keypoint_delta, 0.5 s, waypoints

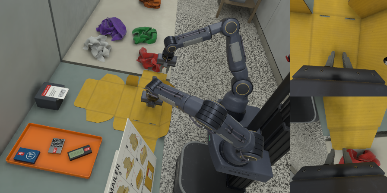R 223 915 1079, 2 99 15, -99 0 13, 25. L 139 941 812, 5 94 34, 99 1 -16, 25. Base. Camera 958, 8 73 68, 99 -11 0

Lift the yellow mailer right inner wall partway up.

R506533532501499504500500503 L499517499497501501506501499 B500500500
